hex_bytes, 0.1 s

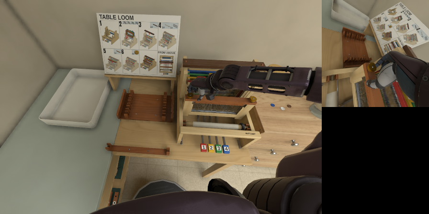R 152 488 393, -1 100 0, -65 -1 76, 26, tips 12 14 105, 12 69 105, 6 36 62, -8 34 55, -18 33 50. Base. Head -10 56. Camera 1488, 0 83 56, 100 0 0

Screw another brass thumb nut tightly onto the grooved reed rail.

7F47E57F7800800800E0E8008008008067EA7FD800800800800800800800800800800800800800800
